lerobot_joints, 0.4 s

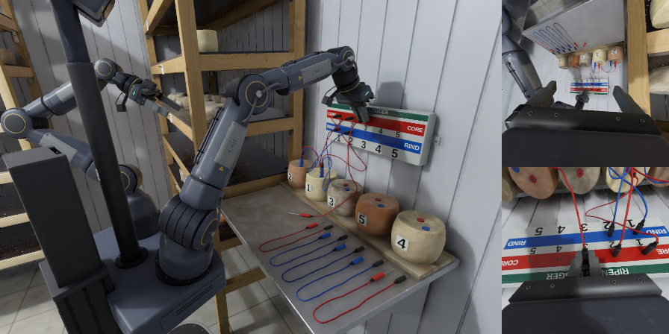R joints -18 37 -46 41 5 69 4, 661 -365 1235, 53 -20 -82, 35 94 0, 12. L joints -31 -39 8 113 4 64 -17, 227 105 1293, 52 -63 -57, 77 64 0, 110. Torso joints 519. Base. Camera -212 -682 1404, 67 65 -36, 68 -73 -5
{"right_j1.pos": -18.3, "right_j2.pos": 37.4, "right_j3.pos": -45.8, "right_j4.pos": 41.3, "right_j5.pos": 5.1, "right_j6.pos": 69.0, "right_j7.pos": 3.6, "right_grip.pos": 11, "left_j1.pos": -31.0, "left_j2.pos": -38.8, "left_j3.pos": 8.5, "left_j4.pos": 113.5, "left_j5.pos": 4.0, "left_j6.pos": 64.1, "left_j7.pos": -17.2, "left_grip.pos": 100, "t1.pos": 519.1, "forward.pos": 0.0, "left.pos": 0.0, "turn_left.pos": 0.0}

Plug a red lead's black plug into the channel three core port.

{"right_j1.pos": -19.2, "right_j2.pos": 36.7, "right_j3.pos": -46.1, "right_j4.pos": 42.7, "right_j5.pos": 4.4, "right_j6.pos": 67.2, "right_j7.pos": 3.9, "right_grip.pos": 0, "left_j1.pos": -31.0, "left_j2.pos": -38.8, "left_j3.pos": 8.4, "left_j4.pos": 113.5, "left_j5.pos": 4.0, "left_j6.pos": 64.1, "left_j7.pos": -17.2, "left_grip.pos": 100, "t1.pos": 519.5, "forward.pos": 0.3, "left.pos": -0.1, "turn_left.pos": 0.0}
